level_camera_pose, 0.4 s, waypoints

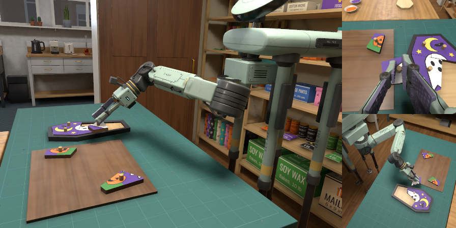R -246 295 901, -71 64 -30, -39 0 92, 11. Base. Camera 393, 1 29 96, 100 -5 0
R438574475429564470461500592011 B500500500

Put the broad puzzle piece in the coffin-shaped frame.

R435574482424564505507500600000
